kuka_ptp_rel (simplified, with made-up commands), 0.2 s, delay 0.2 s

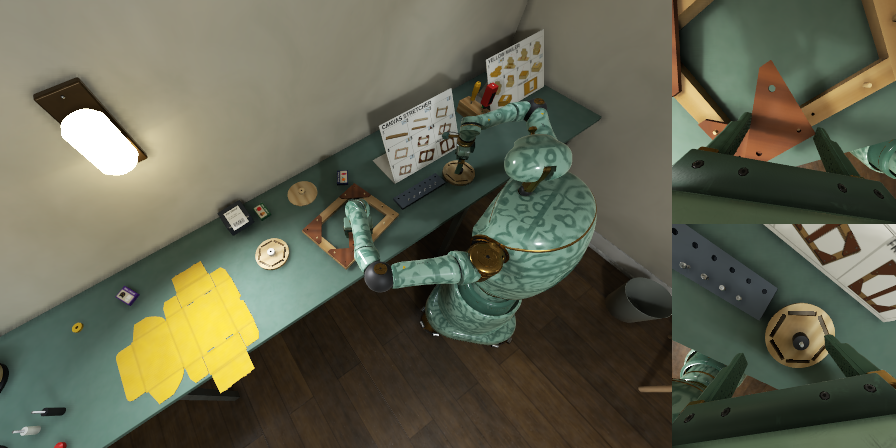R joints 99 64 -83 129 -128 115 -3, 418 -261 897, 0 0 -100, 50 -87 0, 108. L joints 111 54 -107 98 -113 91 -32, 544 302 857, 4 -4 -100, -74 -68 0, 87. Torso joints 221. Base. Camera 129 761 1999, 40 -33 -86, -74 -66 -9

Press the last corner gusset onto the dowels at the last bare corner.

L: PTP_REL {A1 -1.80, A2 -6.00, A3 1.47, A4 -1.45, A5 -0.66, A6 -0.89, A7 5.23}
L: GRIP(76.8)
